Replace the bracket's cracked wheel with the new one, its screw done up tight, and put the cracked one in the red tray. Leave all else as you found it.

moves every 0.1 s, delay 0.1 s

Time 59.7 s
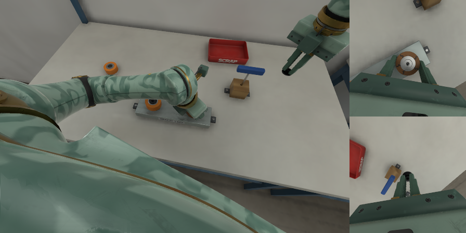C562 R584586335500600500558500418010e598517265 L517617319532591525562500422058e433590318

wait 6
L500498499
hold
hold
hold
L500495499
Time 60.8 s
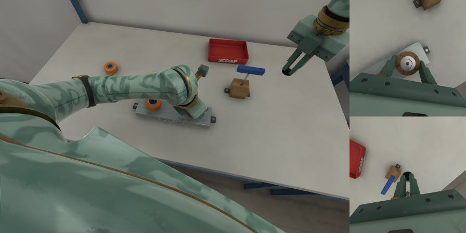C562 R584586335500600500558500418010e599517265 L517616319532591525562500422058e433590318

L500490499
L500482499
L500475499
L500472499
L500473500
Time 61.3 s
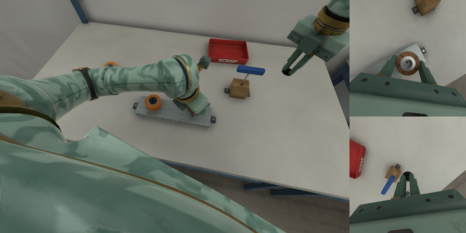C562 R584586335500600500558500418010e599517265 L517608319532591525562500421058e435586322

L500479500
L500486500
L500493500
hold
hold
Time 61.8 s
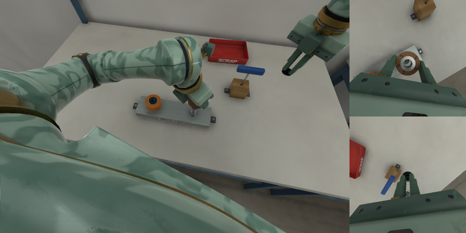C562 R584586335500600500558500418010e598517265 L517600319532591525562500421058e438579328

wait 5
B501499496
B502497483
B504494467
B506491453
L501500499 B507488442
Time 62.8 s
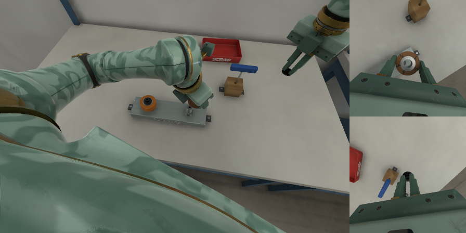C562 R585586335500600500558500418010e599517265 L518600319532591525562500421058e438579328

B508487436
B508488436
B507489442
B505490453
B504493467
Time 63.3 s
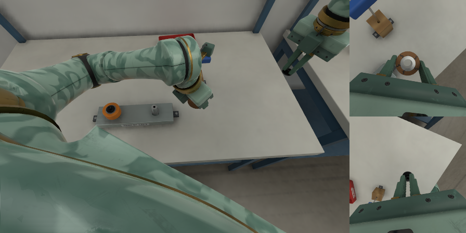C562 R584586335500600500558500418010e598517265 L517600319532591525562500421058e437579328

B502497484
hold
hold
hold
R501499499
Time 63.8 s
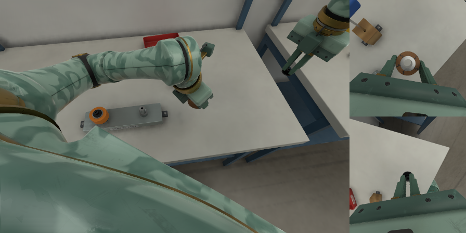C562 R584586335500600500558500419010e599517265 L517600319532591525562500421058e438579328

hold
hold
L494499502500499500500
L488500505
L478501510500497500500
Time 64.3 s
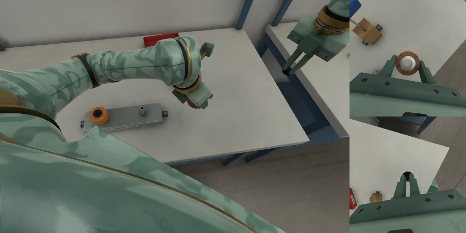C562 R584586335500600500558500418010e598517265 L516600320532591526562500422058e437579328

L469502517500495500500
L462504524499493501500e456496490
L459505530499492501500
L460505535500492501500
L462505538500491501500
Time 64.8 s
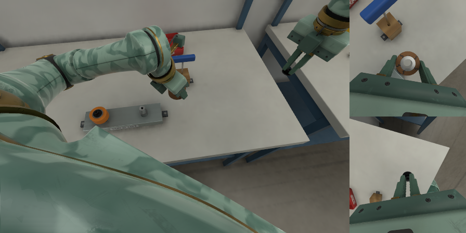C562 R584586335500600500558500418010e599517265 L502602329529592527569500427058e416577323

L465505540500491501500
L468505543500491500500e477490489
L473505546500490500500
L477505548501490501500
L483505550501490501500
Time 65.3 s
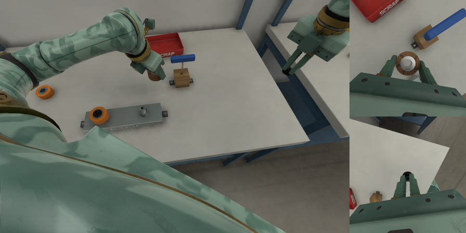C562 R584586335500600500558500418010e599517265 L481605354523592531581499442058e401570317

L489505552501490500500
L495505552501490500500
L499505552502490500500
L504504552502491500500
L509503552502491500500
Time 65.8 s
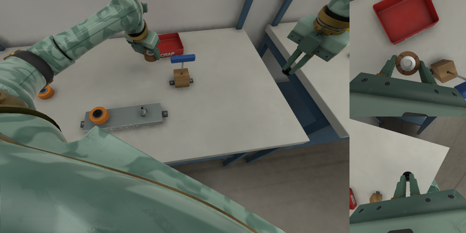C562 R584586335500600500558500418010e599516265 L475609383516592535591500458058e409572322

L514503551502492500500
L517503549502492500500
L518502542502493500500
L518502533502495500500
L513504519
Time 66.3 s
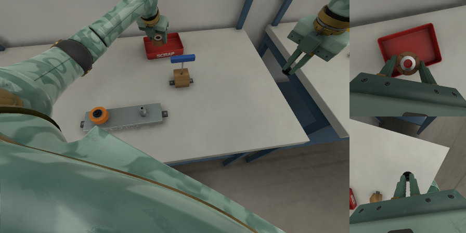C562 R584586335500600500558500418010e598516265 L482612410511592537596500472058e433571332

L507506507502499500500
L503504501
L502501499
hold
hold
